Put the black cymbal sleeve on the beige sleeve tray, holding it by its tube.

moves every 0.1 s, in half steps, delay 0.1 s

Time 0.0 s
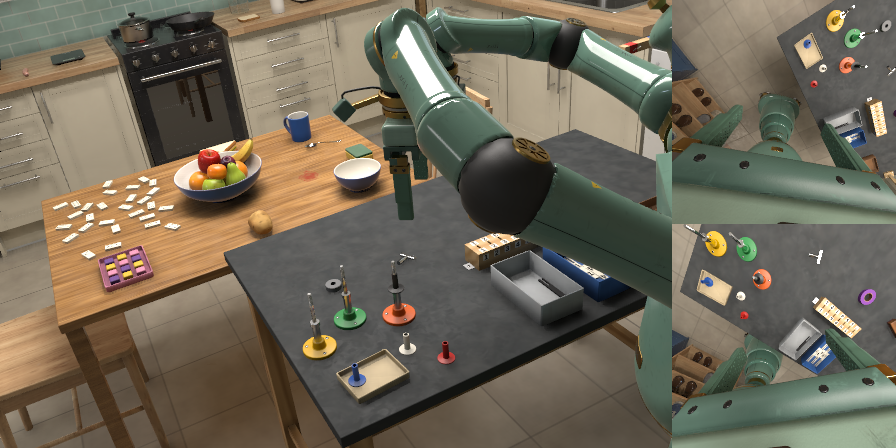C530 R533634544500600500528500596110e598599569 L512614460500600500527500596110e532578393

hold
R494506498
R487518496500502500485
R473536492500504500500
R461550490500506500488 L503498499
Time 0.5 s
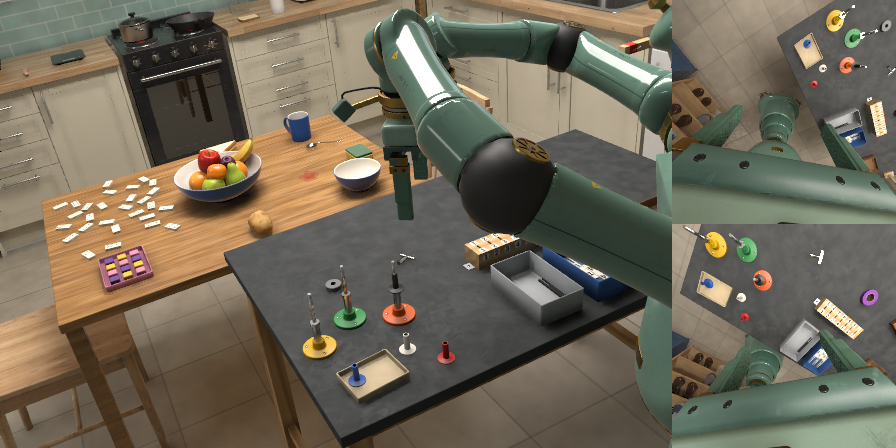C530 R531637543500600500529500596095e597600568 L512614460500600500527500596110e532578393

R452560487500506500500
R446568485499504502487
R443572487499504502500
R443574487501506503488
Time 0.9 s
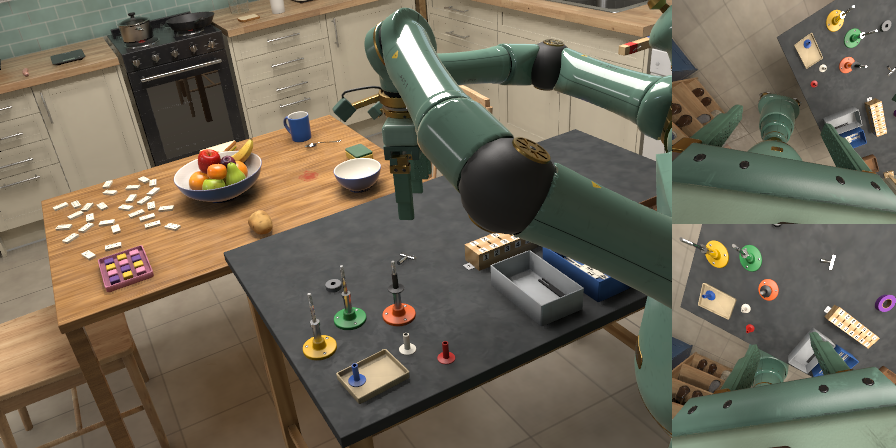C530 R520651541501600500533500594070e588607564 L512614460500600500527500596110e532578393

R445576487501506503500
R450578486499506502487
R455578488
R461576490501504503495
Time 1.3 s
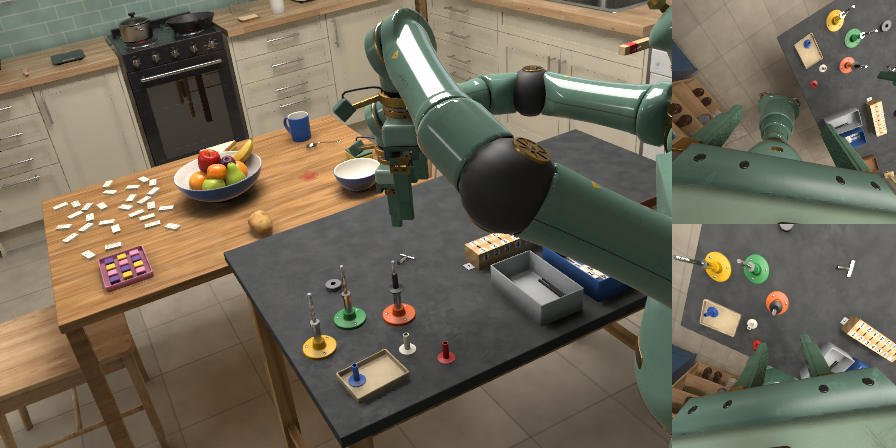C530 R508668538501600499537500593045e579616558 L512614460500600500527500596110e532578393

R471570493501506503500
R483558495
R490546497501502503500
R496532499499502502500
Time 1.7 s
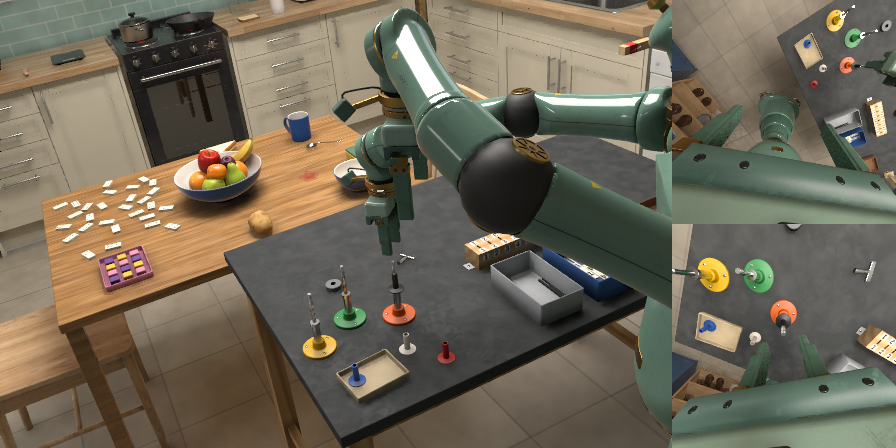C530 R503683537500600500540500592040e573624552 L512614460500600500527500596110e532578393

R498518499
hold
hold
hold
hold
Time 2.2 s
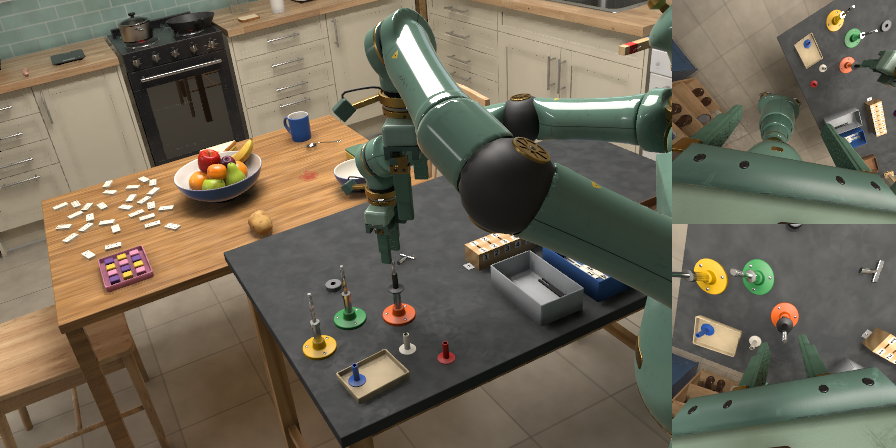C530 R502686537500600500540500591040e573627551 L512614460500600500527500596110e532578393

hold
R503496499
hold
hold
R500502500
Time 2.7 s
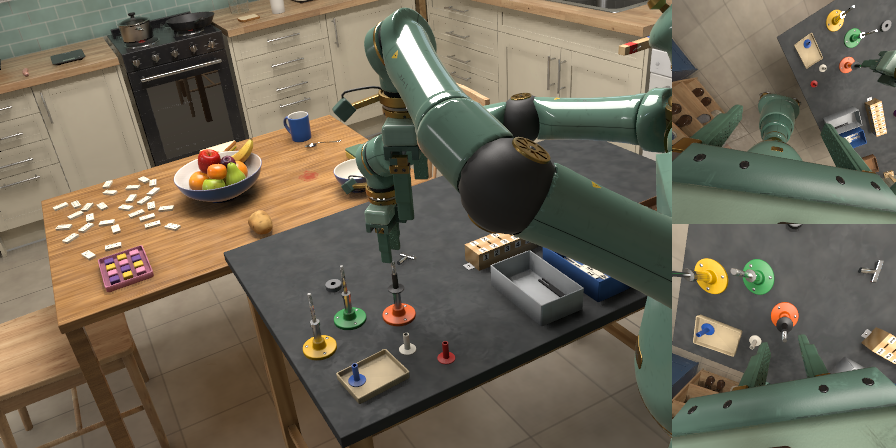C530 R502686536500600500540500591040e573627551 L512614460500600500527500596110e532578393

R502516501
R503532499
R503544499
R503550499500500500495
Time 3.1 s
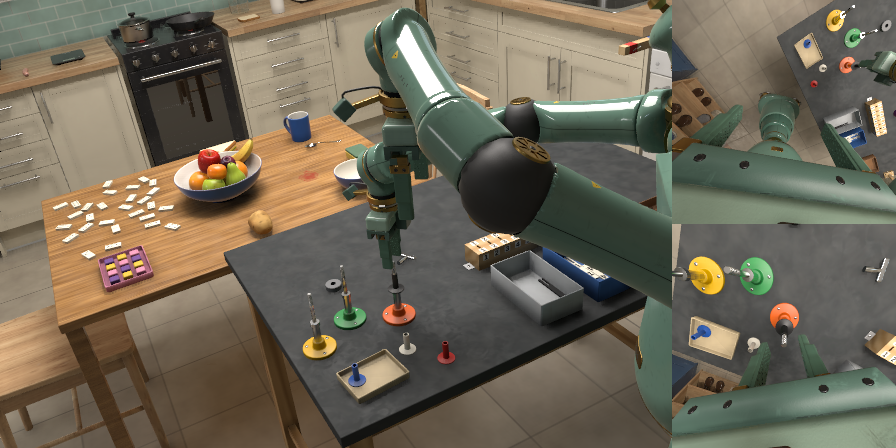C530 R502691536500600500540500591040e573629551 L512614460500600500527500596110e532578393

R502548501
R502540501502500501495
R503530499
R501520498
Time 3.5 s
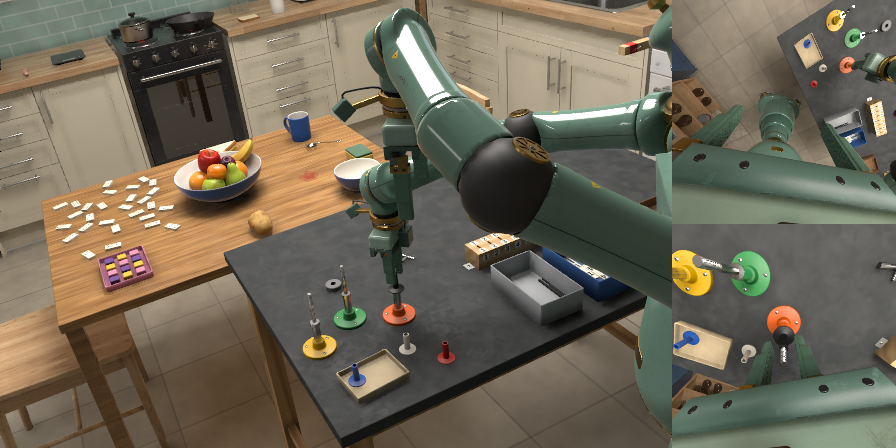C530 R503701537500600500540500592030e573634549 L512614460500600500527500596110e532578393

R500510500
hold
hold
R503498499500500500470
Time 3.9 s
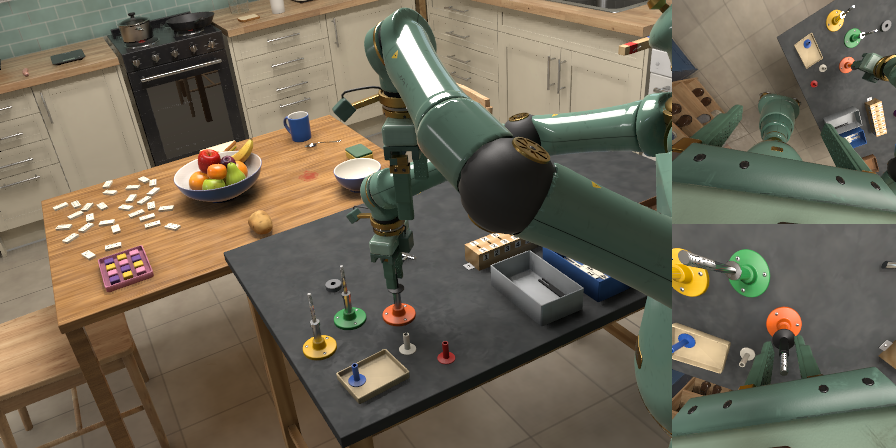C530 R503703537500600500540500591030e573636548 L512614460500600500527500596110e532578393

hold
R500498500
hold
hold
hold
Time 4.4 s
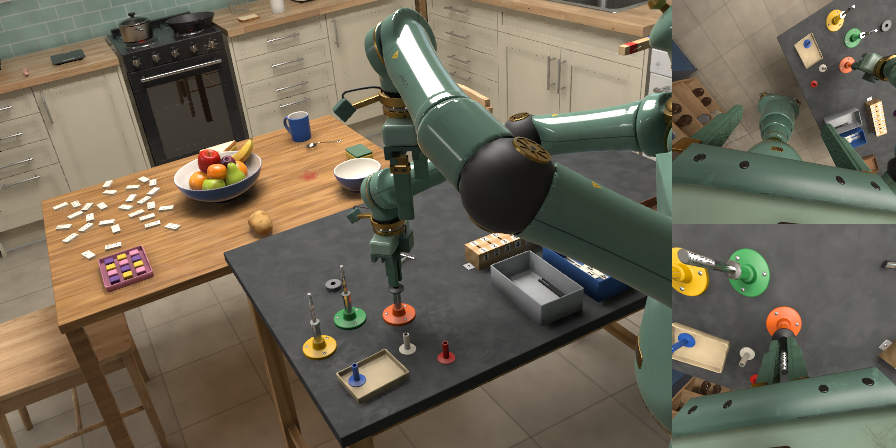C530 R503703537500600500540500591011e573636548 L513614460500600500527500596110e532578393

R500490500
R500478500
R500466500
R500458500
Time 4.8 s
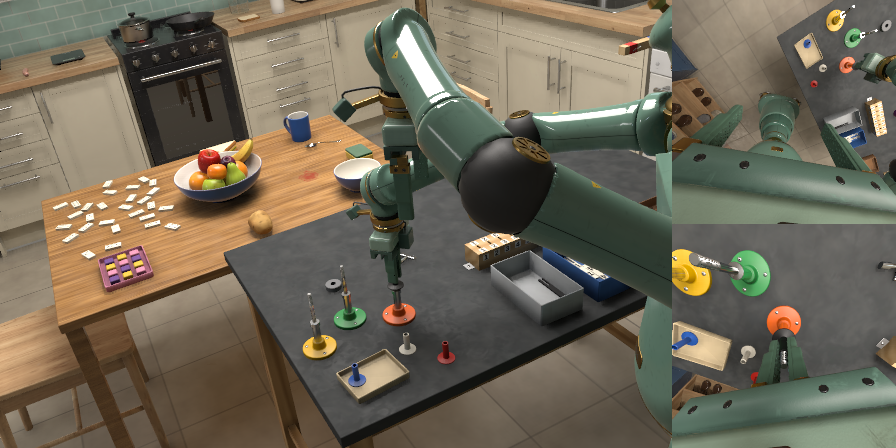C530 R503700537500600500540500591011e573635549 L512614460500600500527500596110e532578393

R500450500
R502444501
R502442501
R501446496
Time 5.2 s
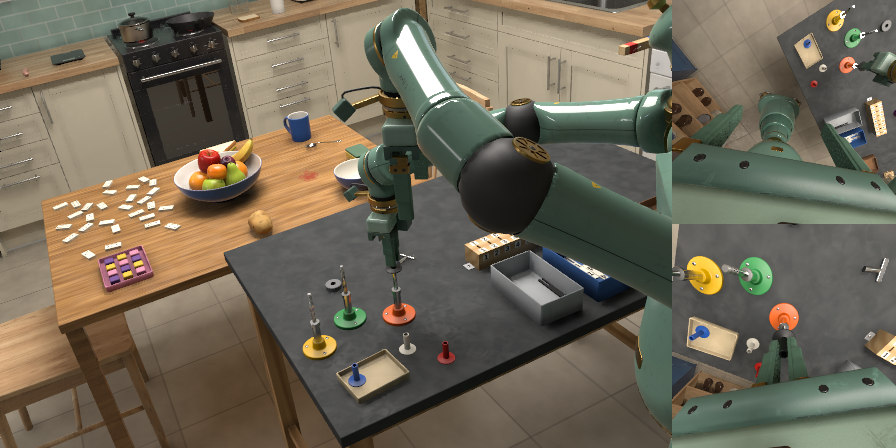C530 R503689537500600500540500591011e574629551 L512614460500600500527500596110e532578393

R496452478500502500500
R491460455500504500500
R486476431500504500500
R481492412500504500500
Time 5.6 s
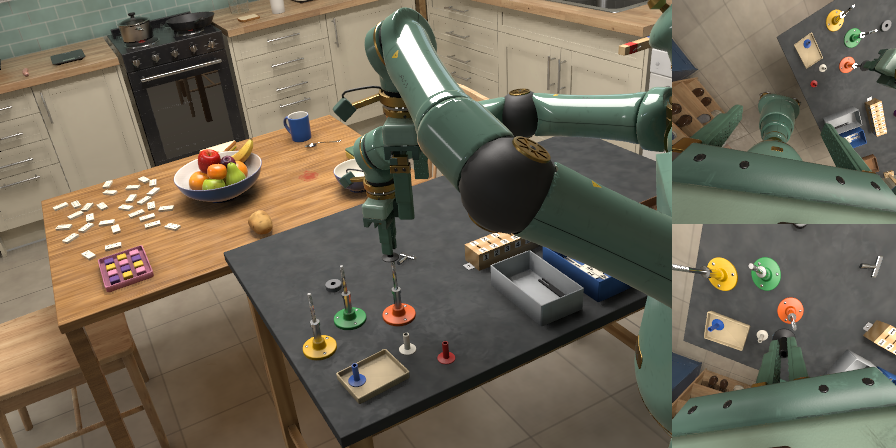C530 R501679530499600500542500591011e572624550 L513614460500600500527500596110e532578393

R479504406500504500500
R479514406500506500500
R481526406500506500500
R482536411499506502500
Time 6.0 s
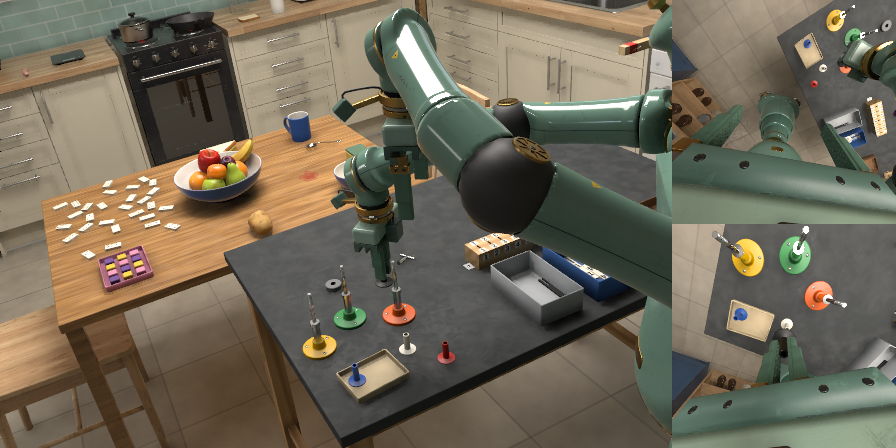C530 R497681509500600501546499589011e564624539 L512614460500600500527500596110e532578393

R484552422497504501500
R487568435499504502500
R490580457499504502500
R495586475499504502500
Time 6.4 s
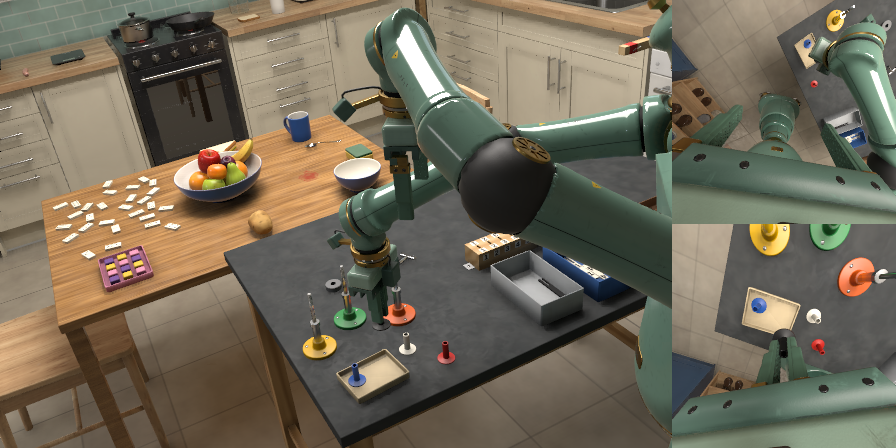C530 R493694493500600500549500587011e559630525 L512614460500600500527500596110e532578393

R499582491499504502500
R501572498
R500558500499502502500
R499548502
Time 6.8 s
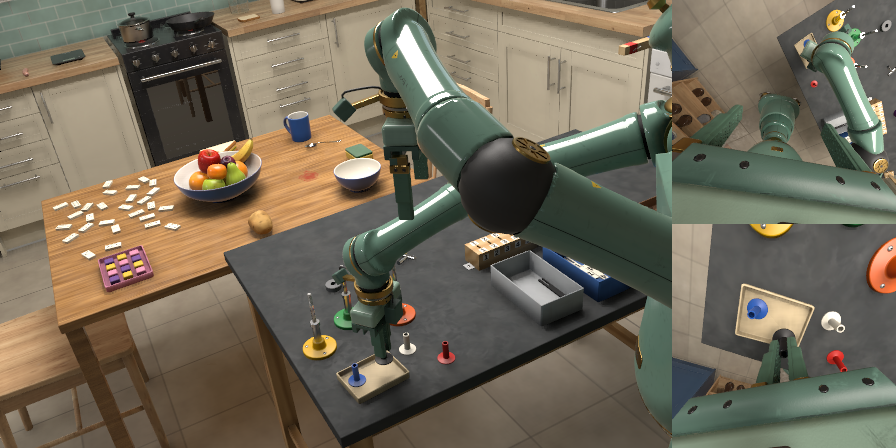C530 R493712491500600500551500586011e559639517 L512614460500600500527500596110e532578393

R501534503
R502522501
R500510500
hold
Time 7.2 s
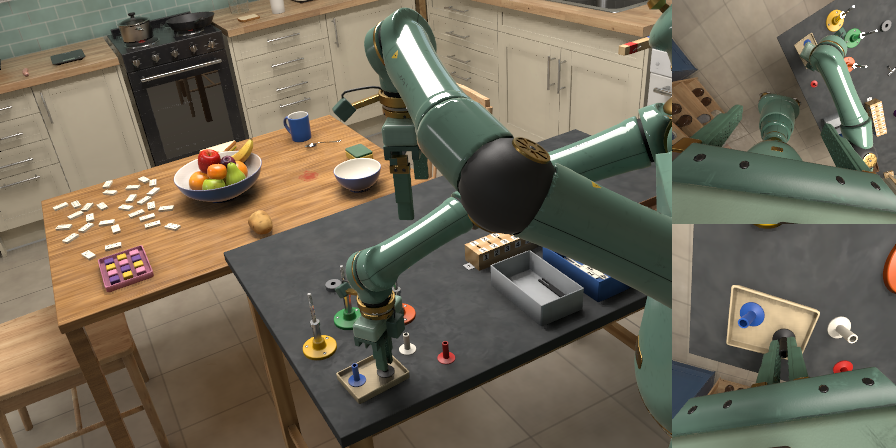C530 R493718491500600500552500586011e559643513 L512614460500600500527500596110e532578393

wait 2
R502502501
R502504501
R501506498
R501506498
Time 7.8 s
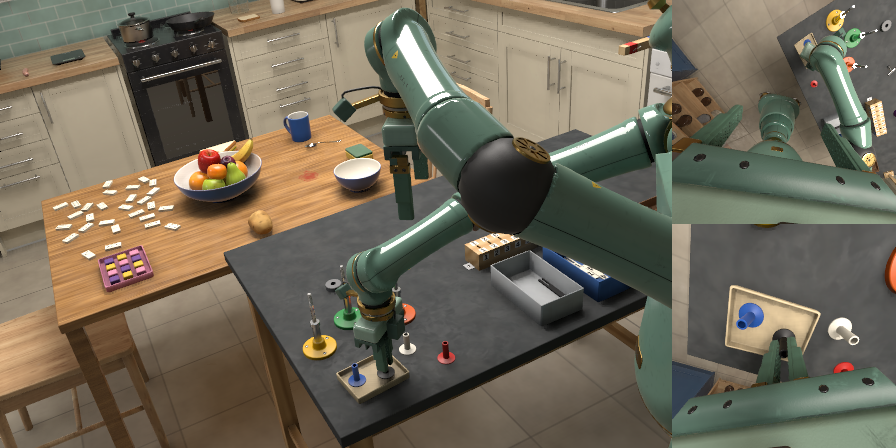C530 R493719491500600500551500586011e559644512 L512614460500600500527500596110e532578393

R500504500
R500504500
R502498501
hold
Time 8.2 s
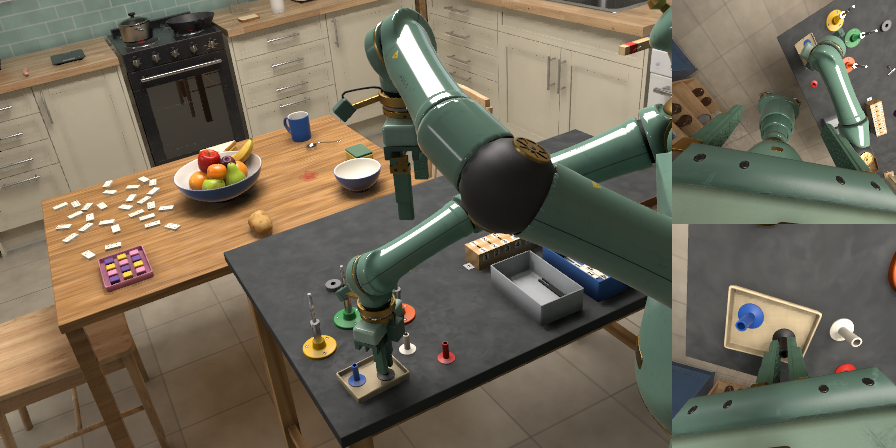C530 R493720491500600500552500586011e559644511 L513614460500600500527500596110e532578393

R500500500
hold
hold
hold
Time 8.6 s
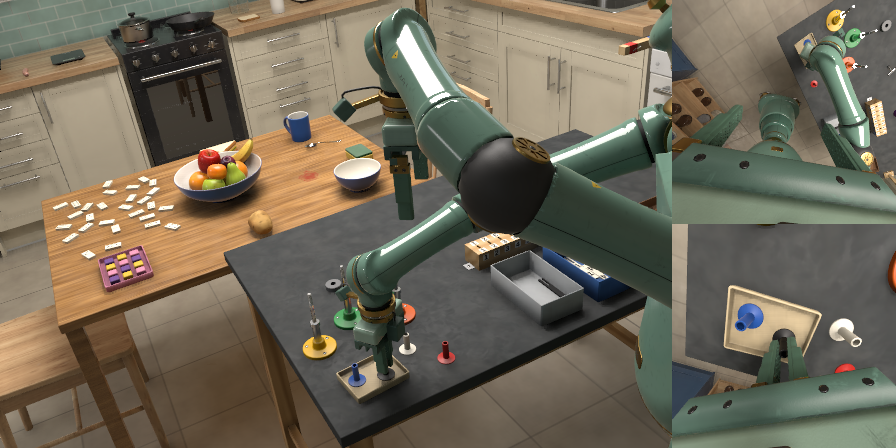C530 R493720491500600500552500586011e559644511 L512614460500600500527500596110e532578393

R500498500500500500519
hold
hold
hold
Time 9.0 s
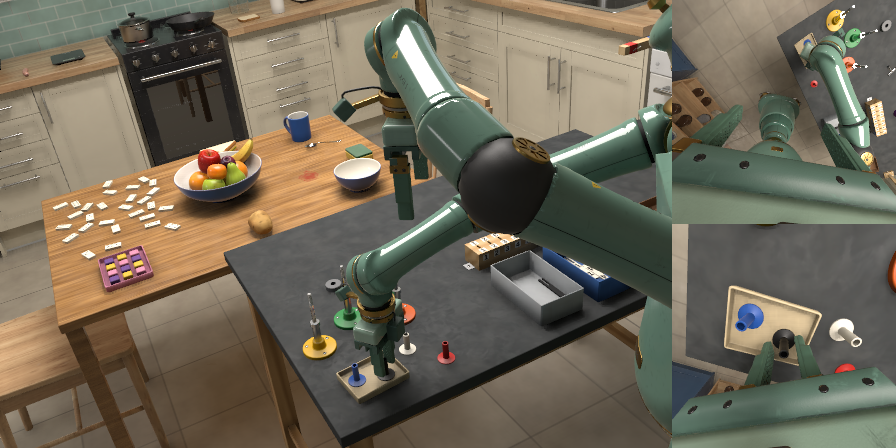C530 R493720491500600500552500586030e559644511 L512614460500600500527500596110e532578393

hold
R502486501
R502468501
R502450501
R501436498
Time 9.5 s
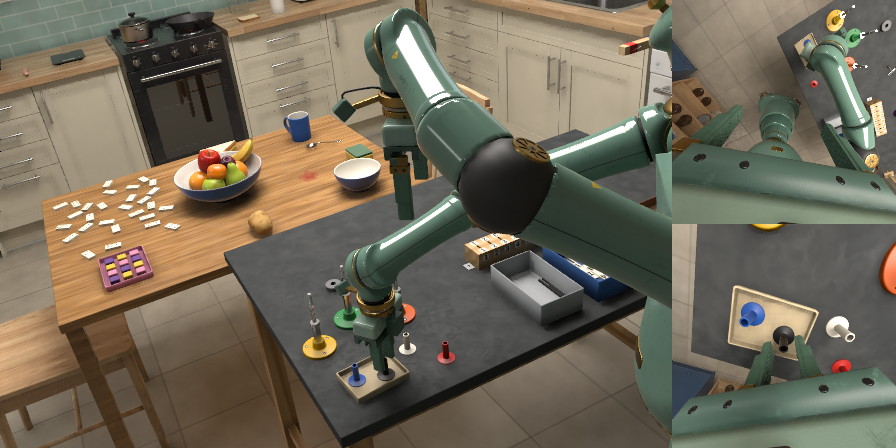C530 R493715491499600500552500586030e559643514 L512614460500600500527500596110e532578393

R500428500
R502426501
R502436501
R502448501501500498500
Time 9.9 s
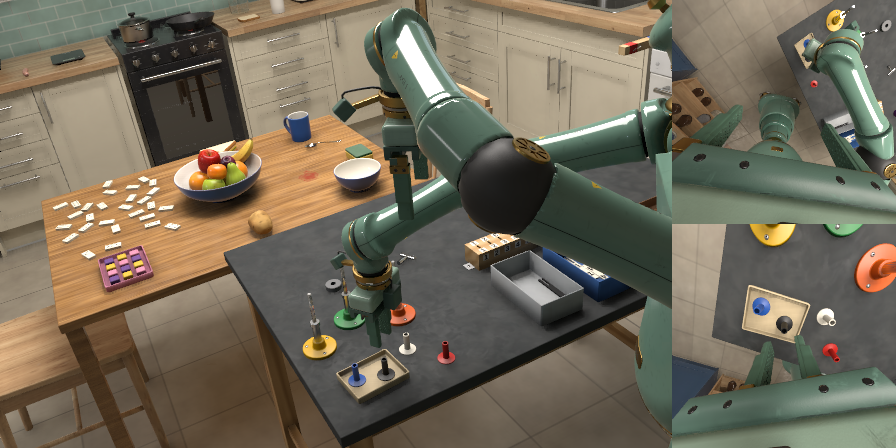C530 R493700491499600500552500586030e559636520 L512614460500600500527500596110e532578393

R500460500
R500474500
R502488501
R503496499
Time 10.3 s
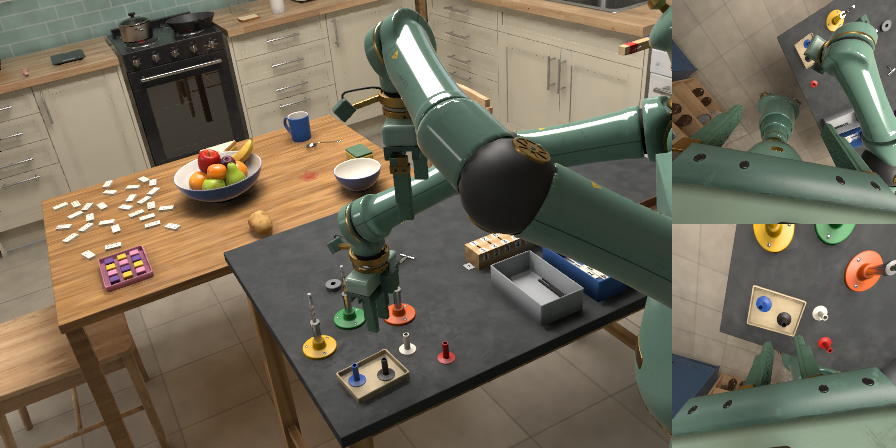C530 R493693491500600500551500586030e558632522 L512614460500600500527500596110e532578393

hold
hold
hold
hold
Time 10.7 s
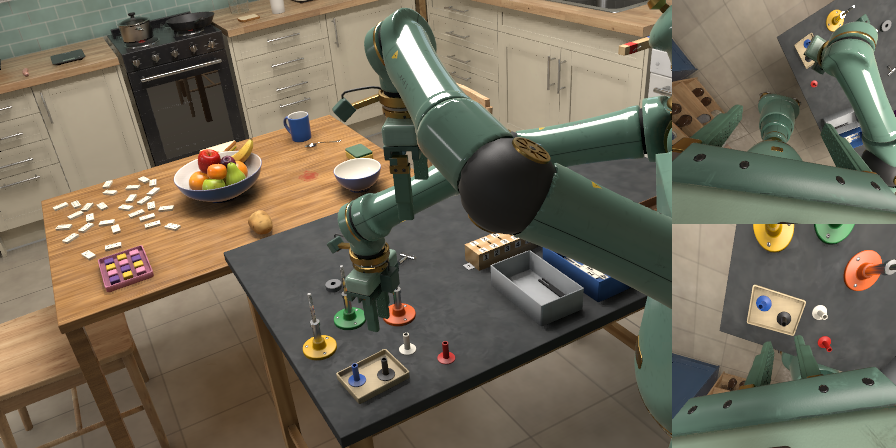C530 R493693491500600500552500586030e558631522 L512614460500600500527500596110e532578393

hold
hold
hold
hold
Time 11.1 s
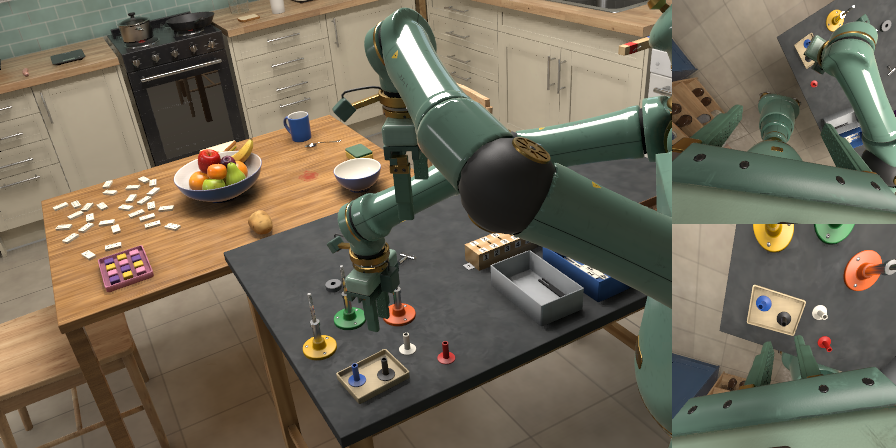C530 R493693491500600500552500586030e558631522 L512614460500600500527500596110e532578393

done
